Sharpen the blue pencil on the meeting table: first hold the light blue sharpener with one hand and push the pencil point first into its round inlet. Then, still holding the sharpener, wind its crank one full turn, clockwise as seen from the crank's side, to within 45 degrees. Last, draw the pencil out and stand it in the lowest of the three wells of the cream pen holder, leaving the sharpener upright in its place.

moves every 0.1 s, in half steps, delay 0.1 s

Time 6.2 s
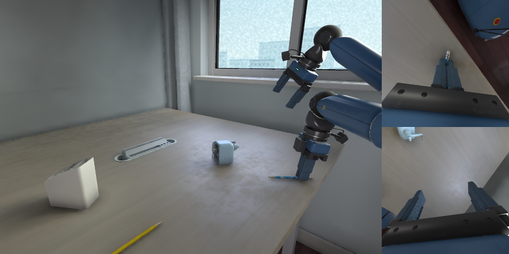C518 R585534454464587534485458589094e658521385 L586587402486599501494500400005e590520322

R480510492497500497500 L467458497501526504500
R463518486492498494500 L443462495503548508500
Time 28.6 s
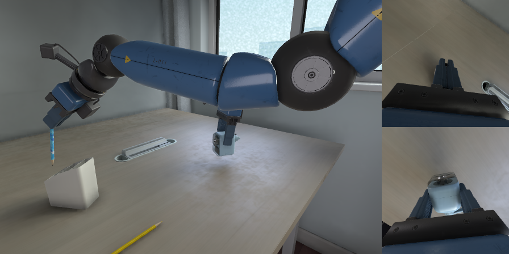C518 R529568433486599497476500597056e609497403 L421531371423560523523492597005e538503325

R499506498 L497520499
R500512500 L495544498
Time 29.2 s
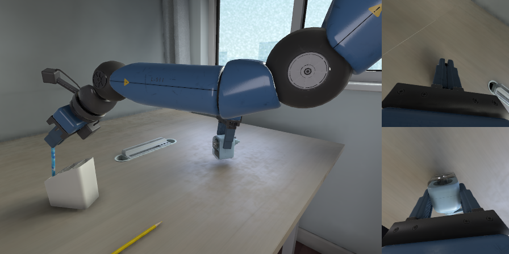C518 R529572433487599497476500597056e608496403 L419545371423560523523492597005e537501325

R502518499 L495556498
R502514499500500500522 L499534498500500500517
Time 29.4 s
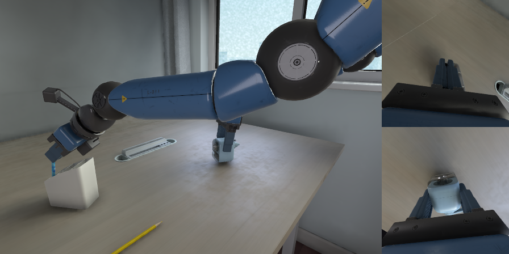C518 R529574433486599497476500597056e607495403 L417554371423560523523492597005e534498326

R500508500 L500514500
hold
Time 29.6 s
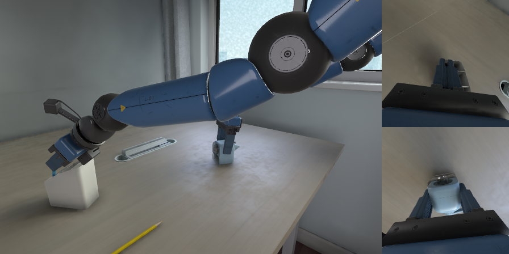C518 R529576433487599497476500597056e606494404 L417558371423559523523492597005e532497327

hold
hold
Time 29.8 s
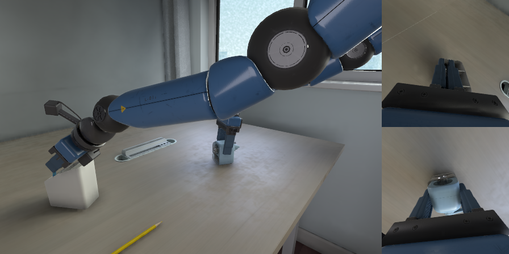C518 R529576433486599497476500597056e606493404 L417558371423559523523492597015e531496327

R500500500
hold
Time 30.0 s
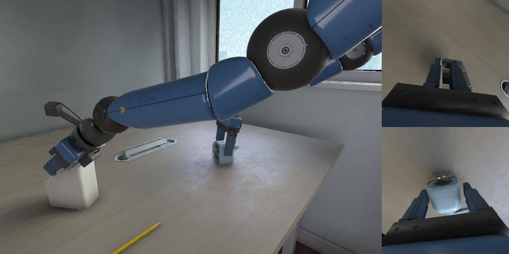C518 R529577433487599497476500597078e606493404 L417559371423560523523492597022e531496327

L502498499
hold
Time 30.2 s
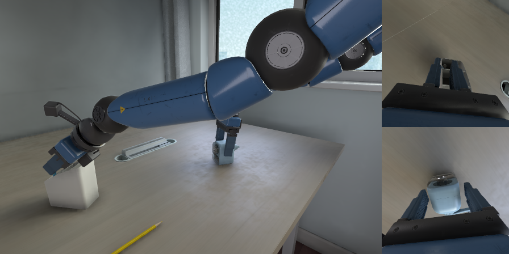C518 R529577433487599497476500597078e606494404 L417558371423560523523492597022e531496327

hold
hold
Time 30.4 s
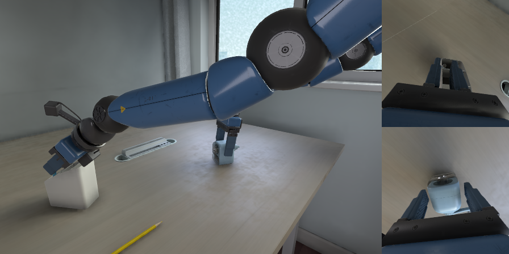C518 R529577433486599497476500597078e606494404 L417558371423560523523492597022e531496327

R500482500 L508490497
R500460500 L517478494
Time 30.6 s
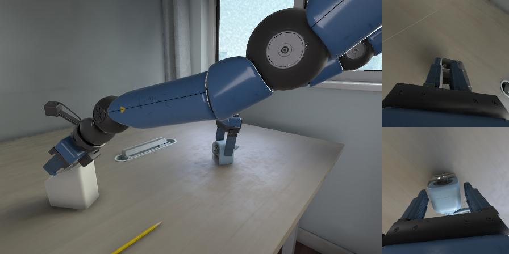C518 R529576433487599497476500597078e606494404 L417558371423560523523492597022e531496327

R499434498501500502500 L530462494499500498500
R498416494502500506500 L538444499500500494540
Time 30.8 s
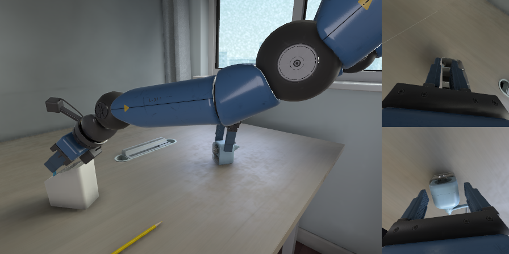C518 R528571433486599497476500597078e608495403 L419555370423560523523492597022e535499326

R488410483510500517500 L540426517498502477540
R480412473517502530500 L537416538497504461540
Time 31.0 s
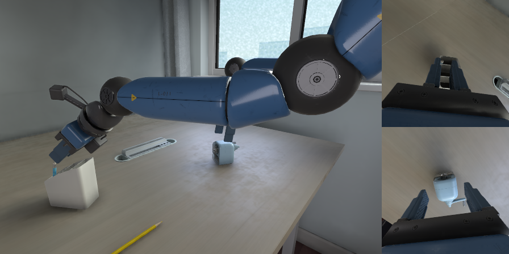C518 R528561432482598499476497597078e610498402 L424549370426563523522491597022e540504324

R479420471516502533500 L531416544497504456540
R480432473515502531500 L527426541497504461540
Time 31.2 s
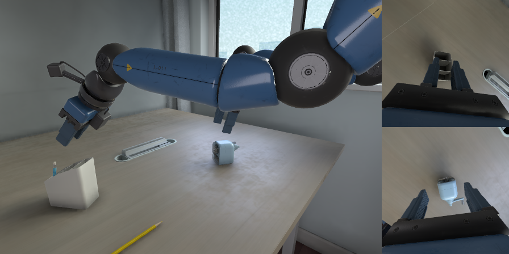C518 R525551429470595506478487597078e615503398 L428539375437574523523489597035e538502326

R483452481513502523500 L520444533497504469535
R489470487507500514500 L514462521499502479500
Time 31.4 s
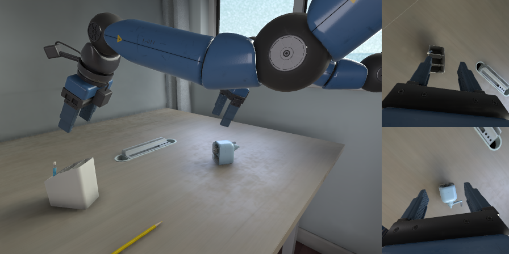C518 R523544426461591511480480596078e619507394 L431532379448582523522487597064e533497329

R495484493505500507500 L506482511
L501494504499500496500
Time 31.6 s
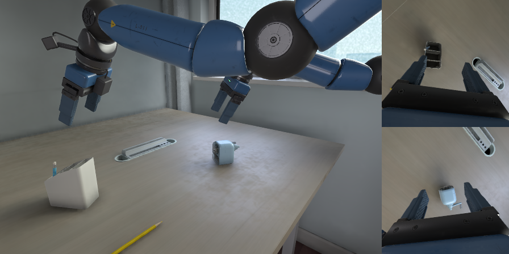C518 R522542425457589513481477595078e621508393 L432529381453585523522486597077e530493332

hold
hold
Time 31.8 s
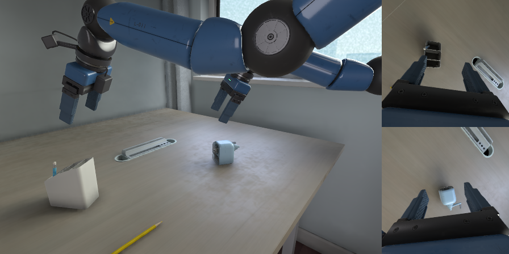C518 R522541425457589514482476595078e621509392 L432528381454586523522486597077e529492332

hold
hold
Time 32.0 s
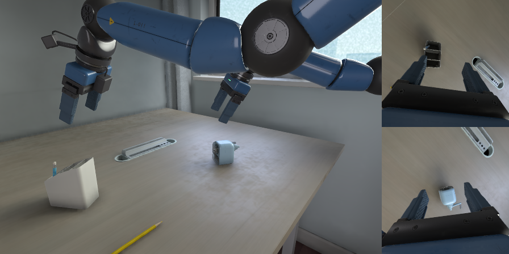C518 R522542425457589514482476595078e621509392 L432528381454586522522486597077e529492332

hold
hold
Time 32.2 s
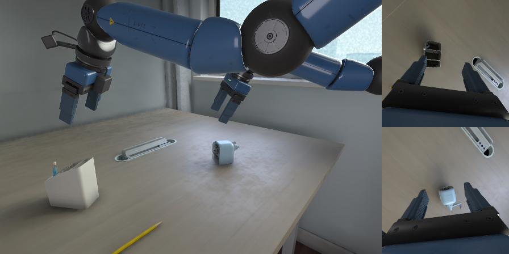C518 R522542425457589514482476595078e621509392 L432528381454586522522486597077e529492332

hold
hold
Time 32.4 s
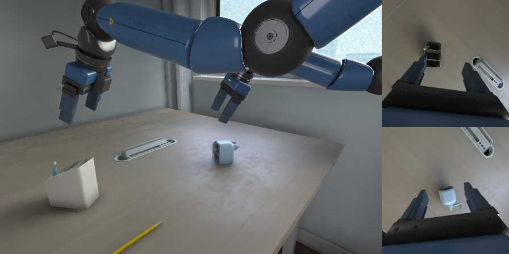C518 R522542425457589514482476595078e621509392 L432528381454586522522486597077e529492332

hold
hold
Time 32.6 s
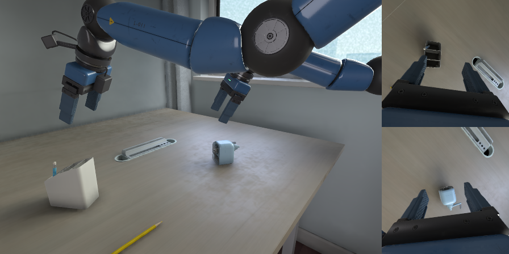C518 R522542425457589514482476595078e621509392 L432528381454586522522486597077e529492332

done
